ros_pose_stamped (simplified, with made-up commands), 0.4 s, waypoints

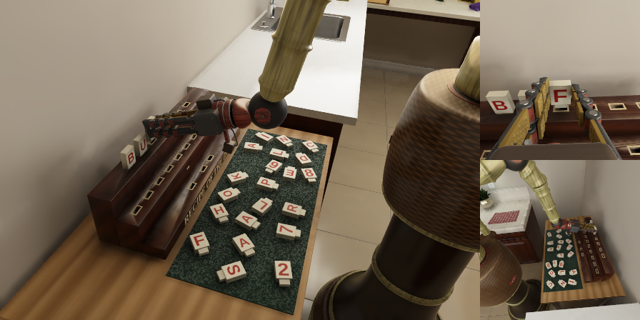R 649 475 194, 89 31 -33, 32 -95 0, 33. Camera 76 970 645, 45 -67 -60, -81 -59 5
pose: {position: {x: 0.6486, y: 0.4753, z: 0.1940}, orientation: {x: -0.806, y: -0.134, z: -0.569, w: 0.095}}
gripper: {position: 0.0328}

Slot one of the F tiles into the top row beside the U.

pose: {position: {x: 0.6477, y: 0.4752, z: 0.1845}, orientation: {x: -0.806, y: -0.134, z: -0.569, w: 0.095}}
gripper: {position: 0.0249}
